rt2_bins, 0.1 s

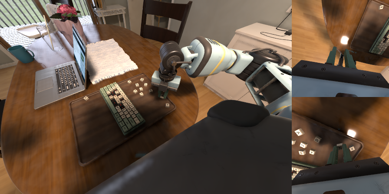R 437 -256 50, 0 0 -100, -77 -64 0, 17. L 406 263 260, -1 0 -100, 12 -99 -1, 25. Base. Camera 211 -36 430, 53 -29 -79, -48 -88 0

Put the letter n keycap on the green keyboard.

0 133 145 132 129 128 117 231 128 128 128 128 128 128 196 128 128 128
